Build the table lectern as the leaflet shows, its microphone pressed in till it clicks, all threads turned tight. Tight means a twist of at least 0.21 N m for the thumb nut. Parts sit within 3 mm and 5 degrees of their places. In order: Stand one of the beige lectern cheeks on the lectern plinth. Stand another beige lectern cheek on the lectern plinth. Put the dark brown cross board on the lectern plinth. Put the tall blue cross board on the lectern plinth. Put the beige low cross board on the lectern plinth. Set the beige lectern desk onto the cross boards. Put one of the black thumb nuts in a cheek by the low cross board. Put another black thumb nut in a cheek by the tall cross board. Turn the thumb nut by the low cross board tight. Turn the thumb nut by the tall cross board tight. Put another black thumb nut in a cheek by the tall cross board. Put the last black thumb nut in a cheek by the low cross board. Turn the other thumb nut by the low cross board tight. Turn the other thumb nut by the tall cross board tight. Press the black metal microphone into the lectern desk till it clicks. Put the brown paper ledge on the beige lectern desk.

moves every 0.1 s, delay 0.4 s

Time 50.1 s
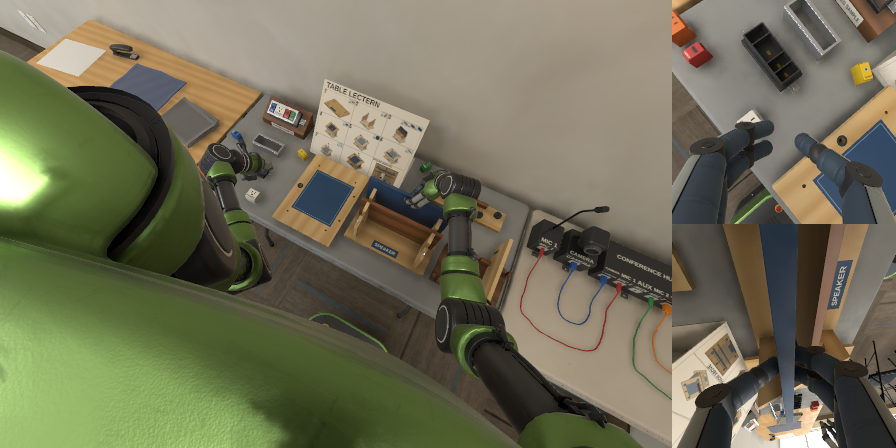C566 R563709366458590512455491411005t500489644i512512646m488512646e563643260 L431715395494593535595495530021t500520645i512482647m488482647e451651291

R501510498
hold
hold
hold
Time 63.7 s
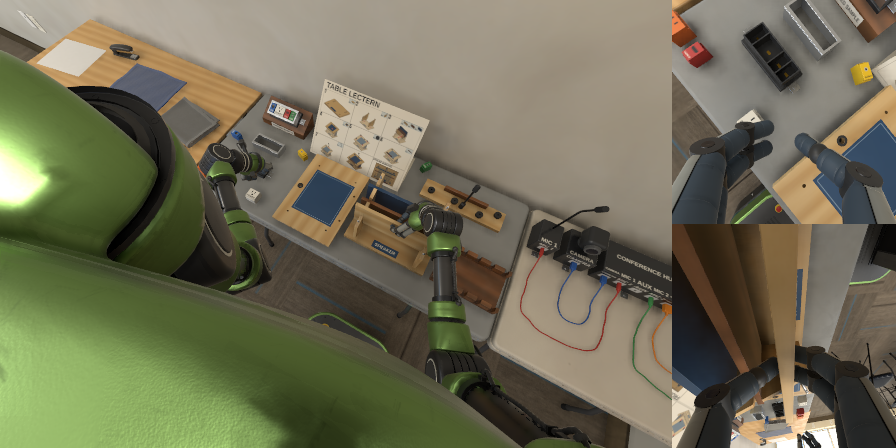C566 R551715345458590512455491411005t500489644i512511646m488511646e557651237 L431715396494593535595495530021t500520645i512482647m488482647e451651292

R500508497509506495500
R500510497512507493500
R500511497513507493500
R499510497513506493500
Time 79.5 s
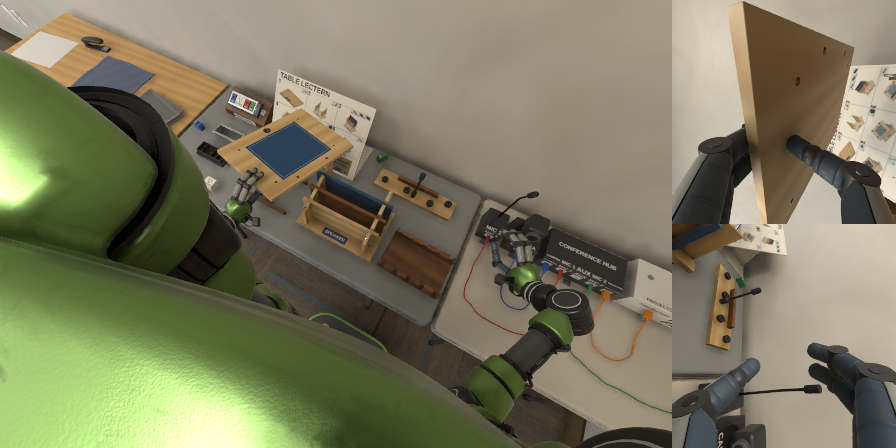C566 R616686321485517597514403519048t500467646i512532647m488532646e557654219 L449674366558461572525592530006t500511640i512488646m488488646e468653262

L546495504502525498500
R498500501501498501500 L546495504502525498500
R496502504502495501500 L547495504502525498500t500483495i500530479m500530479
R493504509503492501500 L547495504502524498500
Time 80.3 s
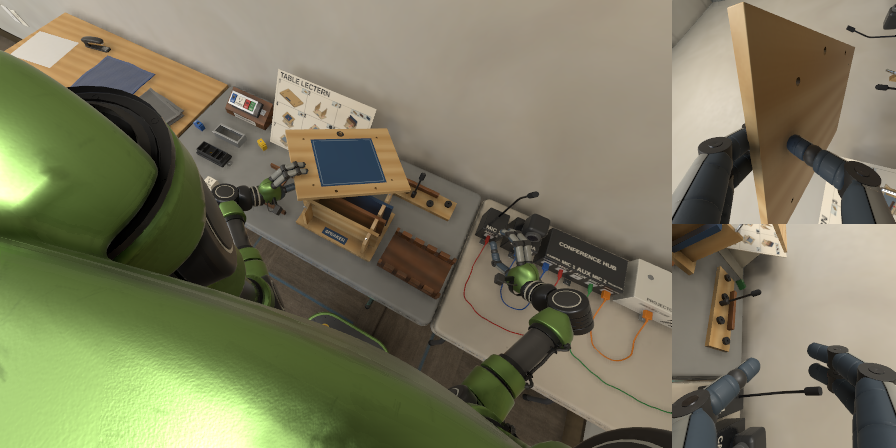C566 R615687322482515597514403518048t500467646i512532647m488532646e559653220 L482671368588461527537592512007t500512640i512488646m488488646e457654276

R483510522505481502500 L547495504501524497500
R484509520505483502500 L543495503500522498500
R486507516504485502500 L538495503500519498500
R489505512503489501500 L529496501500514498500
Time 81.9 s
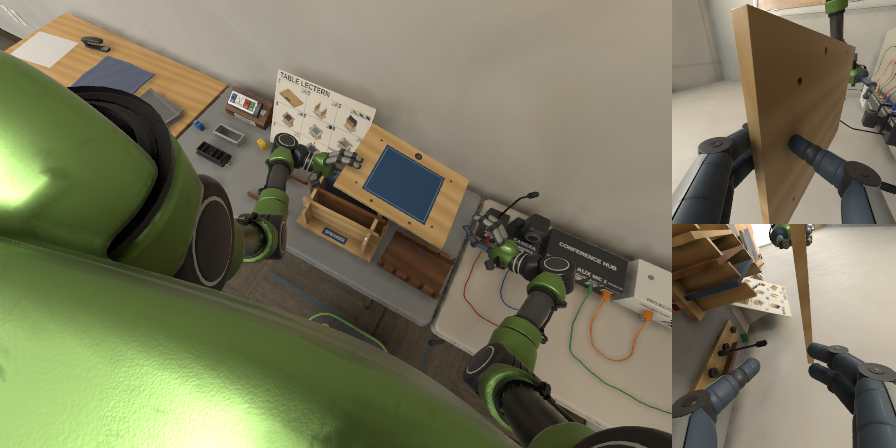C566 R602694337442503581512401512048t500467646i512532647m488532646e576649237 L516669371587461470537592488007t500512641i512488646m488488646e459647307

R493490506500499498500i500495500m500495500
R488483512500498497500t500505500i500495500
R484479517500498496500t500505500i500495500m500495500
R480479518500498496500t500505499m500497500
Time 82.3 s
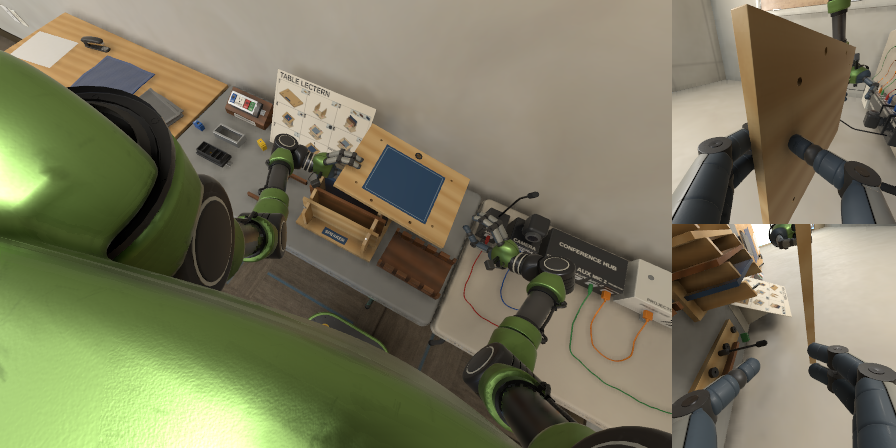C566 R602694337442503581512401512048t500467646i512532647m488532646e576649237 L516669371587460471538592487007t500512641i512488646m488488646e459646307

R479481517500498496500t500516495i500488497m500488497
R479486514t500505498i500497499m500497499
R479490512t500497501i500501501m500500501
R479493510
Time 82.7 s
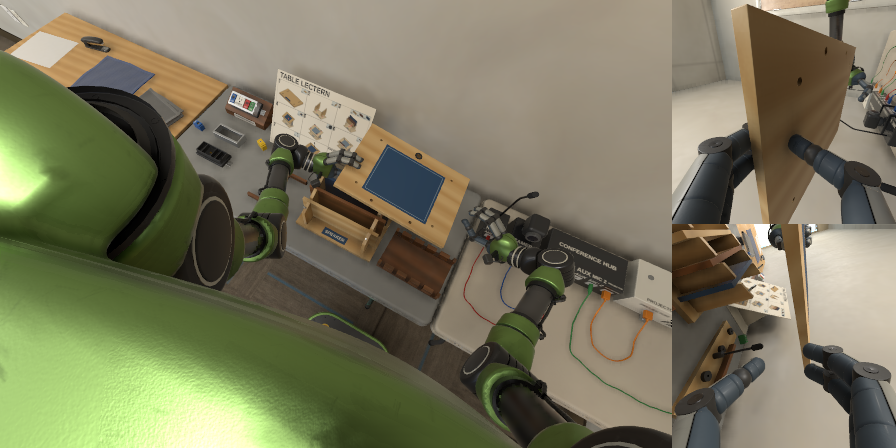C566 R599689341441505580509401512037t500473646i512527647m488527646e575649237 L516669371587460471538592487007t500512641i512488646m488488646e459646308

R480494510i500503501
R482495508m500501500
R485496507
R490497504
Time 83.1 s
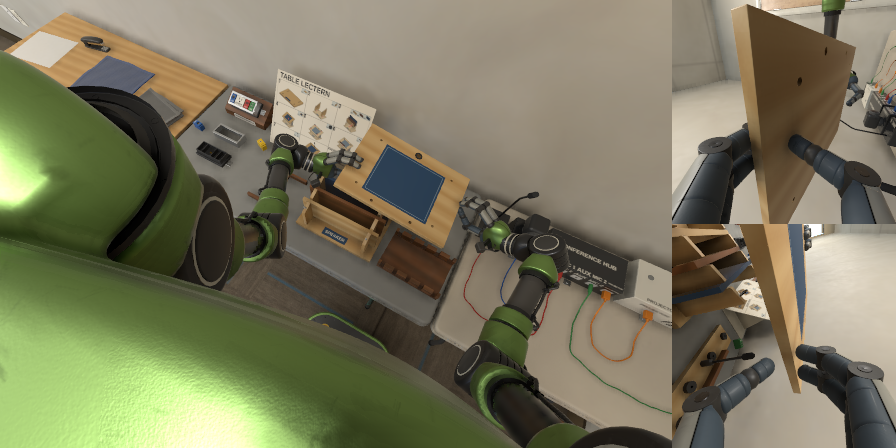C566 R591684347440507579505401513027t500478644i512522646m488522646e571650238 L516669371587460471538592487007t500512641i512488646m488488646e459646307

R495498501
hold
hold
hold
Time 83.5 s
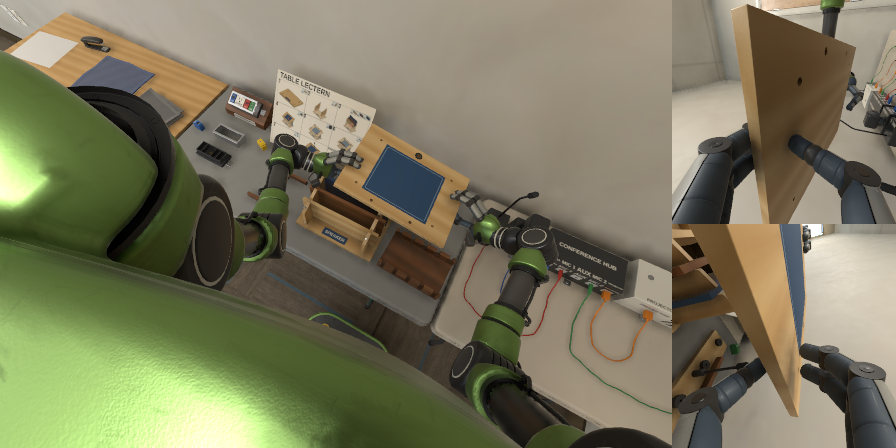C566 R585683350440507579505401512031t500475645i512524647m488524647e570650238 L516669371587460471538592487007t500512641i512488646m488488646e459646307

Rt500505500i500495500m500495500 Li500531478m500531478
hold
Rt500505500i500495500m500495500
Rt500505500i500495500m500495500
Rt500505500i500495500m500495500
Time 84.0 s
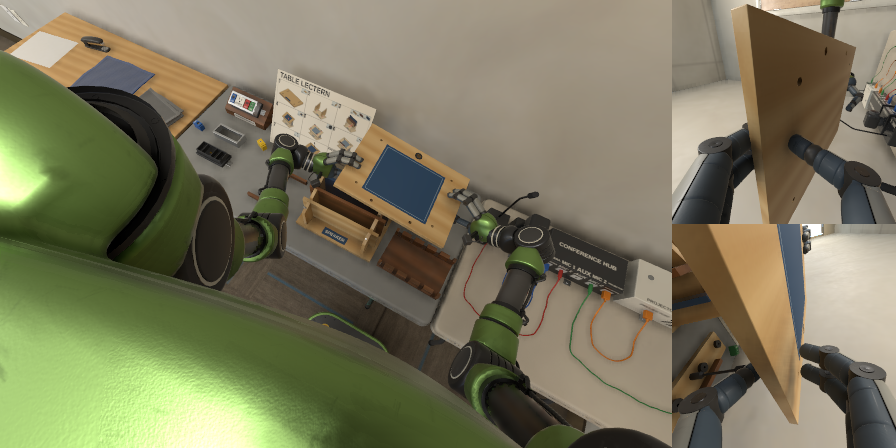C566 R584683351440507579505401512030t500476645i512523647m488523647e569650238 L516669371587460471538592487007t500512641i512488646m488488646e459646307

Rt500505500i500495500m500495500
Rt500505500i500495500m500495500
Rt500505500i500495500m500495500
Rt500506498i500495498m500495498
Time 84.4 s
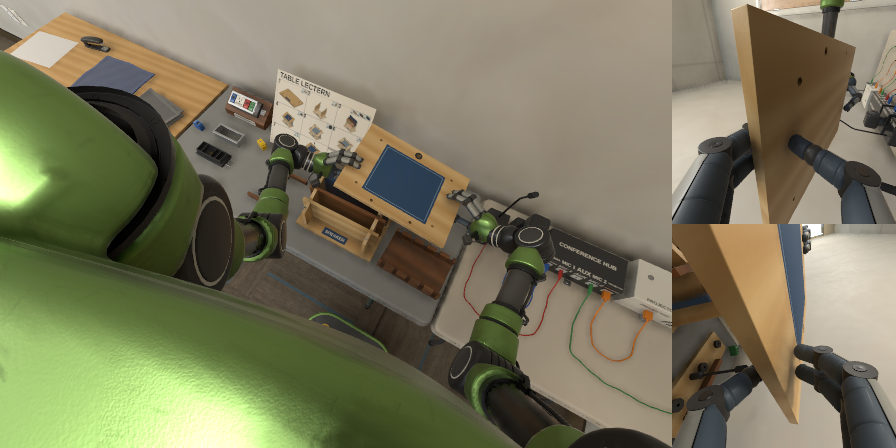C566 R584683350440507579505401512017t500483645i512517647m488517647e569650238 L516669371587460471538592487007t500512641i512488646m488488646e459646307

Rt500519490i500484493m500485493
Rt500530480i500475487m500476487
Rt500530480m500476487
Rt500531479i500473485m500474486
Rt500532479i500472485m500473486 L499497498
hold
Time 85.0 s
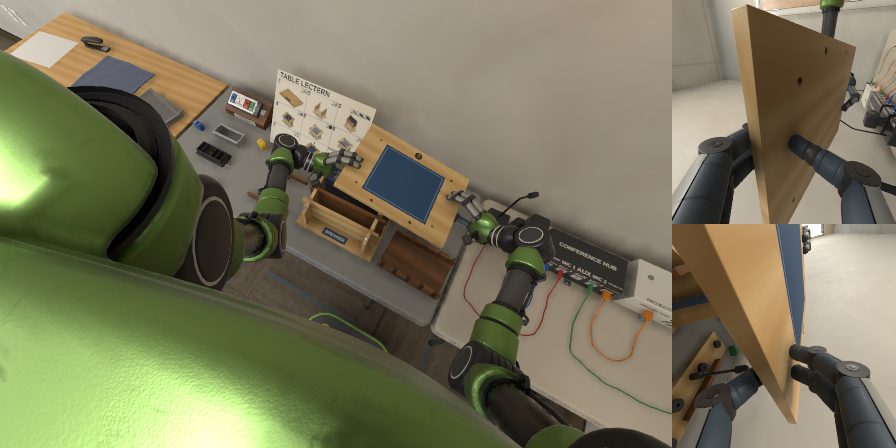C566 R584682351440507579505401512007t500488645i512513646m488512646e569650238 L516669371587460471538592487007t500513641i512488646m488488646e459646307

Rt500532478m500473485
L500497498500500496500
hold
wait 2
B500504500
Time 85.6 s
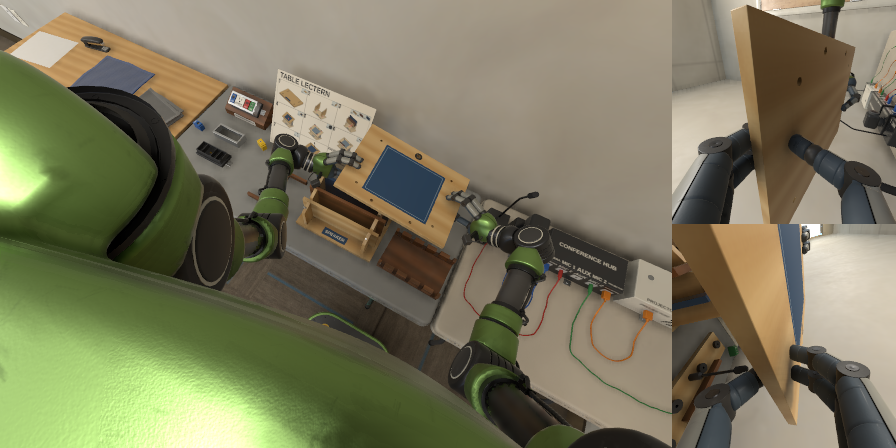C566 R584682351440506579505401512006t500489644i512512646m488512646e569650238 L516669371587460471538592487007t500513641i512488646m488489646e459646307

B500515500
B500530501
B500542501
B499548501
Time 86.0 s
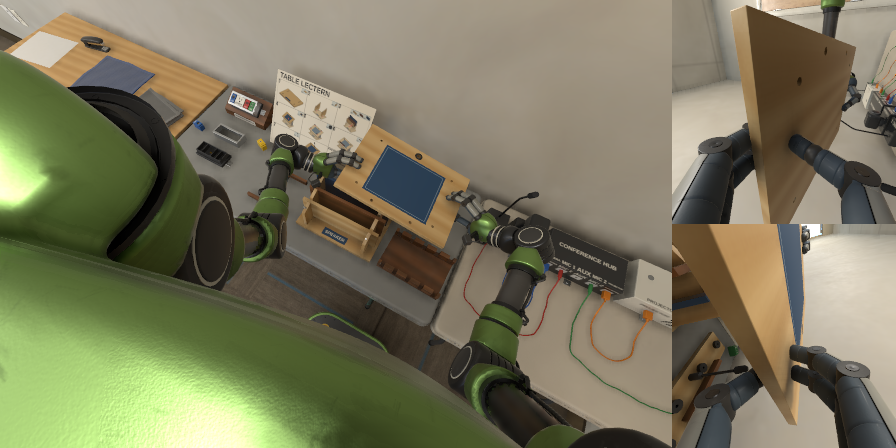C566 R584682351440506580505401512006t500489644i512512646m488512646e569650238 L516669371587460471538592487007t500513641i512488646m488489646e459646308

B499548501
B499540501
B500527501
hold
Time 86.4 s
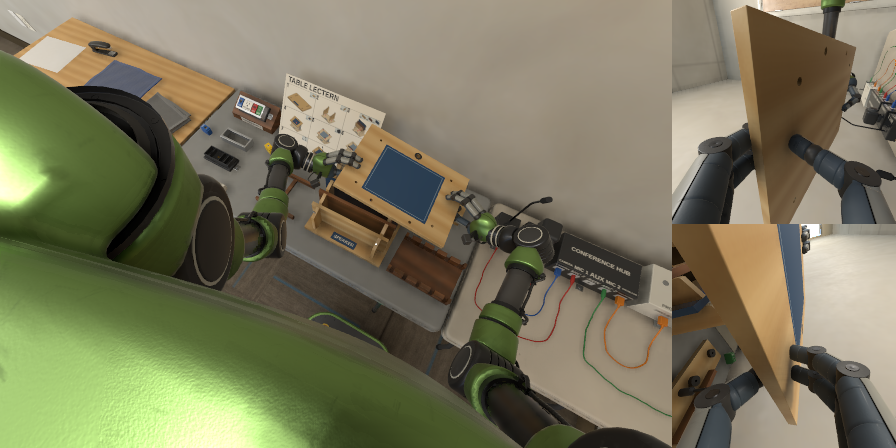C566 R583682351440506579505401512006t500489644i512512646m488512646e568650238 L515669371587460471538591487007t500513641i512488646m488489646e458646308

hold
hold
hold
hold
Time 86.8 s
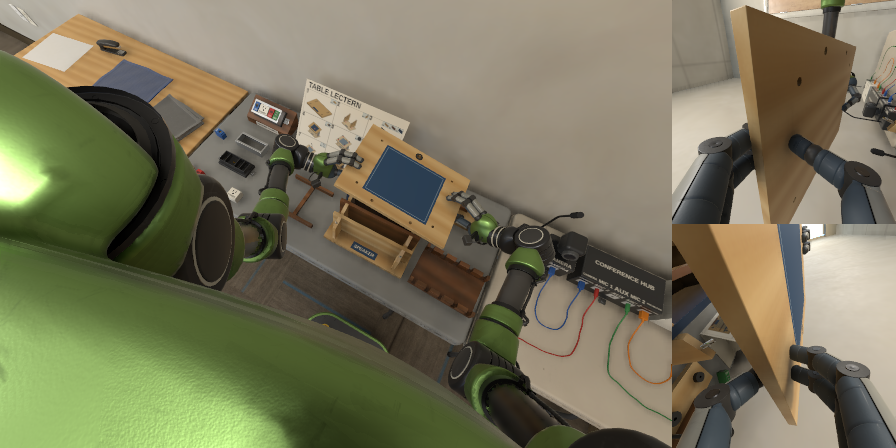C566 R586682349440507580505401512006t500489644i512512646m488512646e574650235 L518669370586459471539591487007t500513641i512488646m488489646e464646305

hold
hold
hold
hold
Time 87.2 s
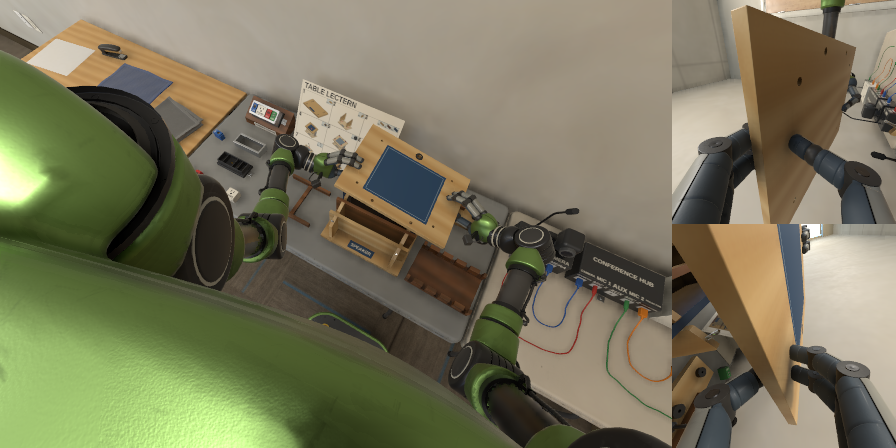C566 R583683351440506580506401512006t500489644i512512646m488512646e568650239 L516669371587460471538592487007t500513641i512488646m488489646e457646308

hold
hold
hold
hold
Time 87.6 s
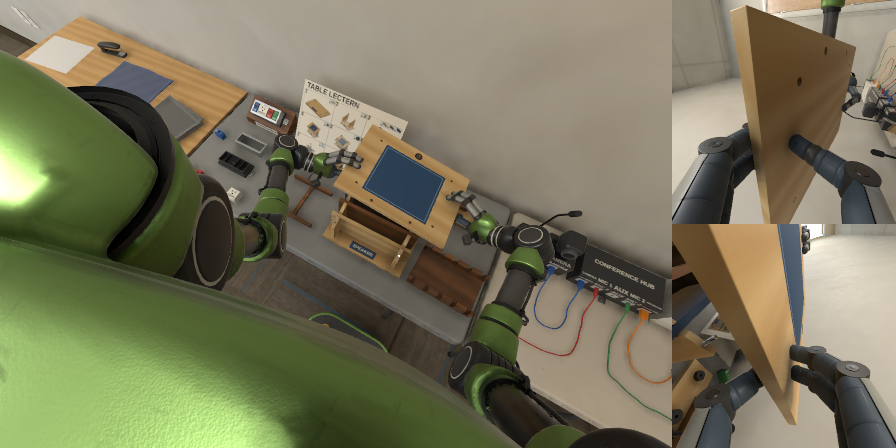C566 R584682350440506580505401512006t500489644i512512646m488512646e570650237 L517669371587459471538591487007t500513641i512488646m488489646e460646307

R496500497501500498500 L496502497501500497500
R494502495502501497500 L494507495503500497500
R491505491503501495500 L490513492505501499500
R489507489504501493500 L487517490508501500500
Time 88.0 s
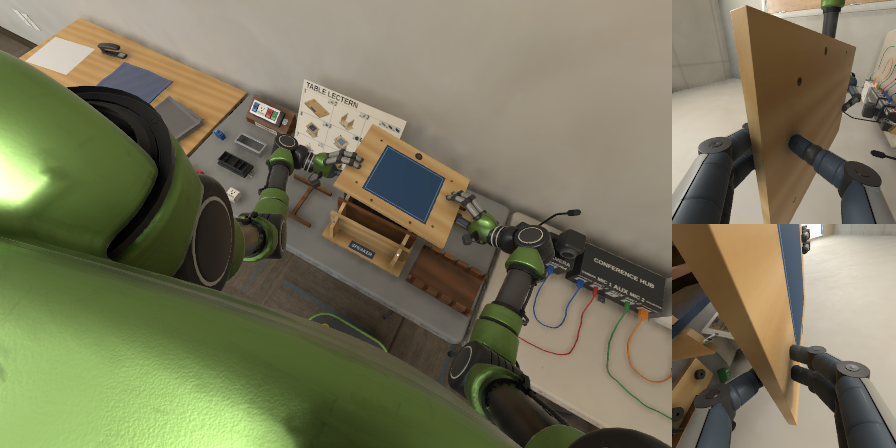C566 R584682351440506580505401512006t500489644i512512646m488512646e569650238 L516669371587460471538591487007t500513641i512488646m488489646e459646307

R485509486505501491500 L484521488510501502500
R483509485506502489500 L482525487512500504500t500479491
R481510484507502489500 L481528486513499506500
R480511483507502488500 L480529485515498507500
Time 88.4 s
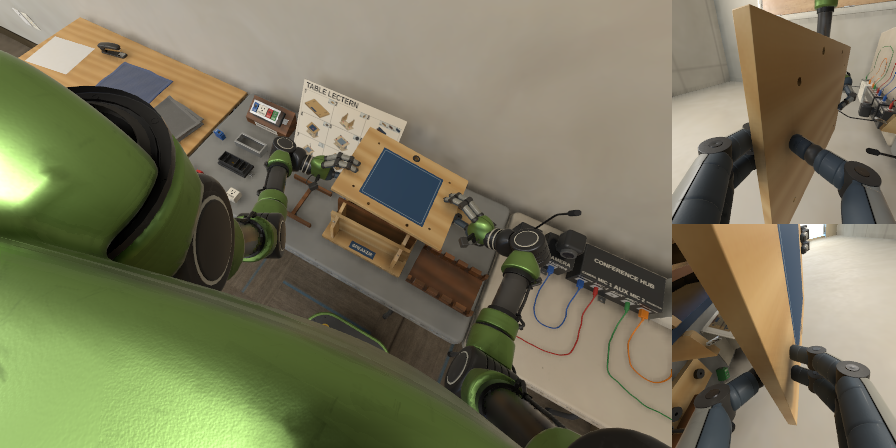C566 R582684349441506580501400508006t500489644i512512646m488512646e566651234 L513673369587462468537592492007t500513642i512489645m488490645e458646307

R479511482507502488500 L481530486515498508500
R479512483507502488500 L482530486515497509500
R481514485507502489500 L484530488515496510500t500476489i500527481m500526482
R484517489506502490500 L488530490514495511500
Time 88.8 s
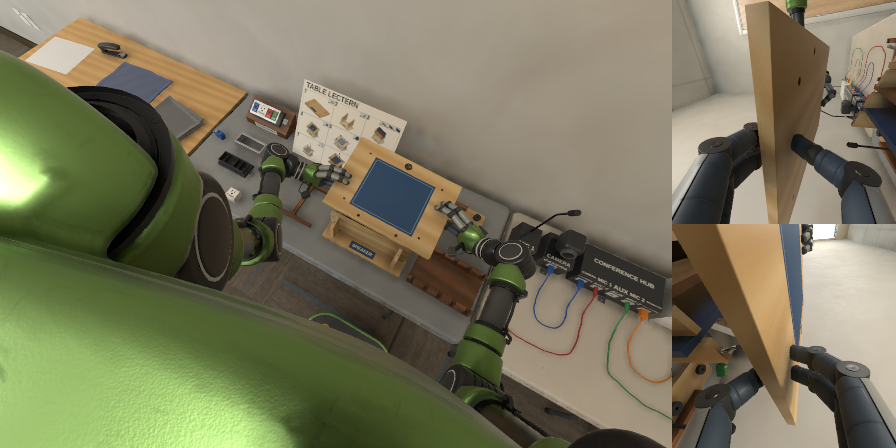C566 R577687344443507582490401502006t500489644i512512646m488512645e562653228 L508682365589472464531595504006t500514642i512491644m488491644e457647305

R488519493504502492500 L492528494512495511500
R492520496503501494500 L495527497510495511500t500473487i500524484m500523484
R495520499502501496500 L499524499508495511500
R498520500 L501522501506495510500
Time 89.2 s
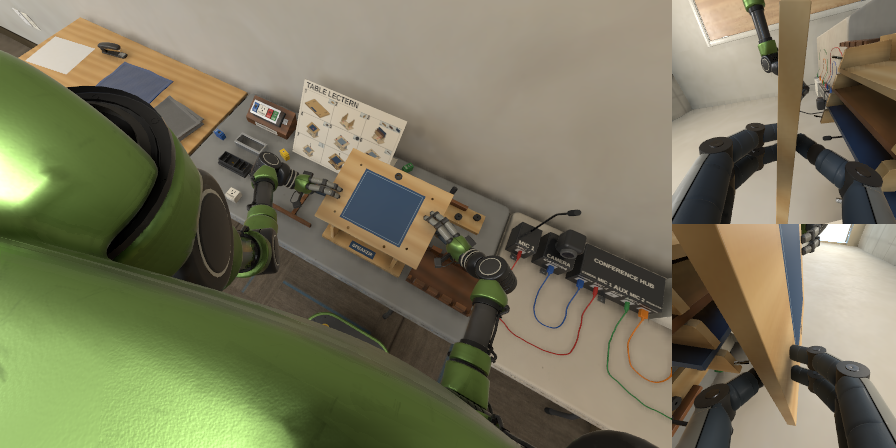C566 R570692339446508584476403494006t500489644i512512646m488512645e555654218 L501694362593490464519595523006t500517644i512494642m488494642e456649299

R500517502500501498500 L503518502504496508500
R501514502 L503514502503497506500t500471485i500521486m500520486
R501508502
hold
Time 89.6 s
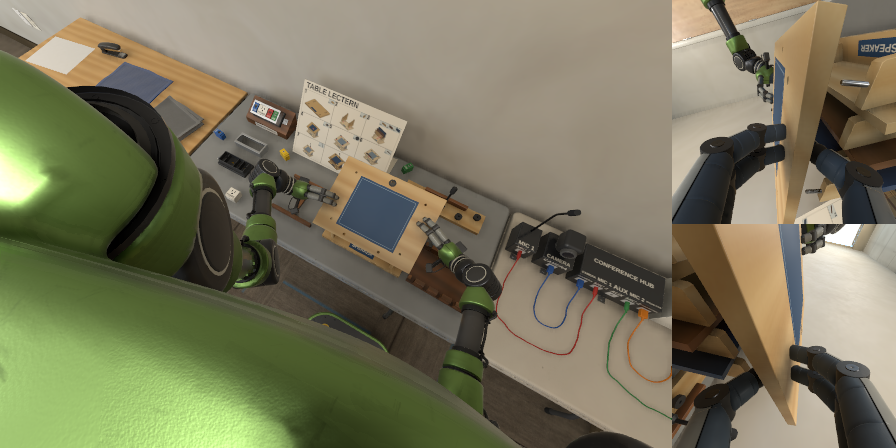C566 R567700339448508585470405490006t500489644i512512646m488512645e554654215 L500705361595508470503593535005t500518644i512496640m488497640e456651292

Lt500469485i500520488m500519488
hold
hold
R500500499500500500500 L501499499t500469483i500519488
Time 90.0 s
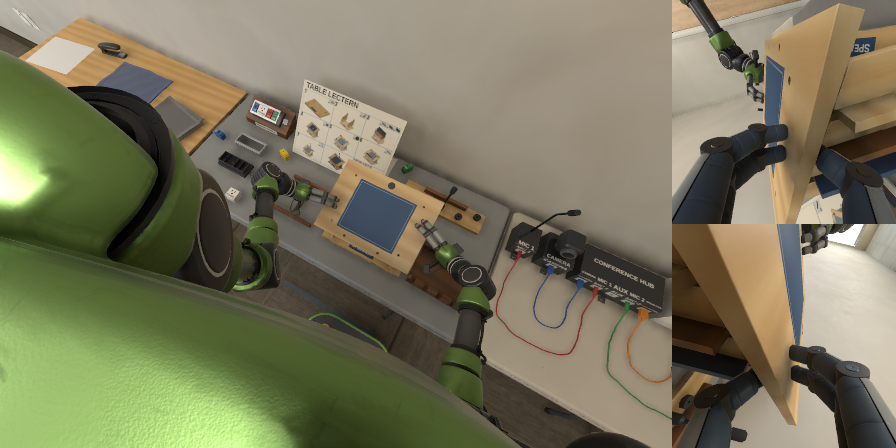C566 R568704339448508585469406490006t500489644i512512646m488512645e555654217 L500709362595514472497593537005t500519645i512496640m488497640e456651291

R500503500501500500500 L501501499501500501500
R501505501 L501502500502499501500
R501506501501500501500 L501502500t500468483i500519489m500518489
R501505501501500501500 L502502500502499501500
R501505501 L502502500
R501505501 L502503500
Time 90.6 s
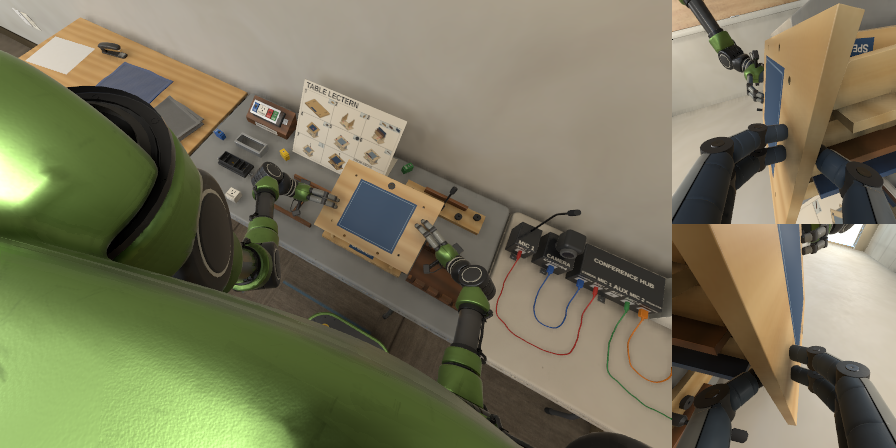C566 R568706340448507585469405489006t500489644i512512646m488512645e555654218 L500709362595515472496592538005t500519645i512496640m488497640e457651292

R501506501 L502504500
R501506501 L502505500t500468482i500518490m500517490
R501505501 L502505500
R500504501t500532479i500472484m500474486 L502504500
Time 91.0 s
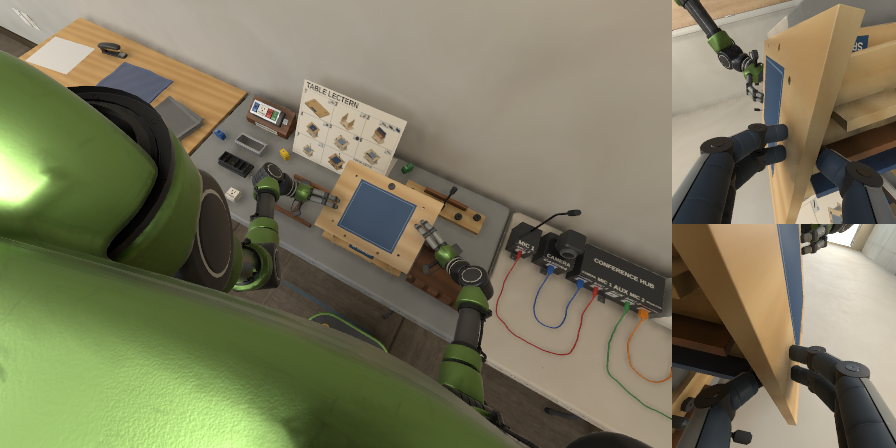C566 R568708340447506585470405488006t500489644i512512646m488512645e556654220 L501711363595516473495592539005t500519645i512496640m488497640e457651292

R500503500500500499500 L501503500
Lt500467481i500517491m500517491
hold
hold
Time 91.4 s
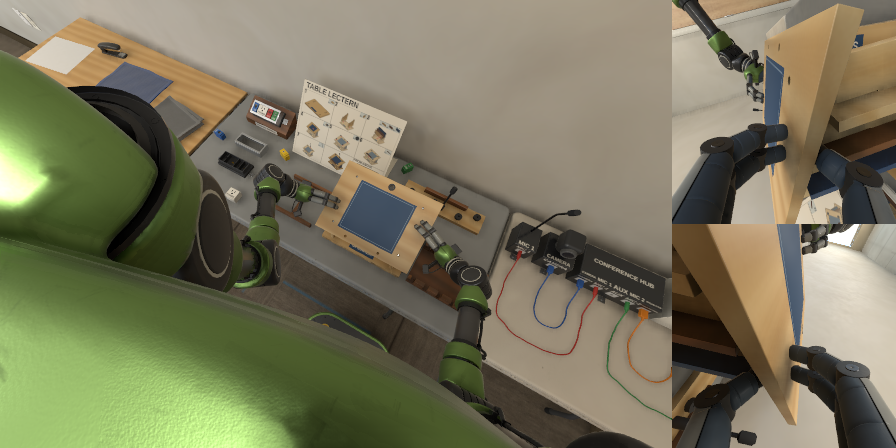C566 R569710341448506585470405488006t500489644i512512646m488511645e557653221 L501713363595516473495592539005t500519645i512496640m488497640e457651293

R500502500 L501502499
R501505502 L502505500
R501508503 L502508501
R501508503 L502509502t500467480i500517492m500516491
R501506502 L502509502
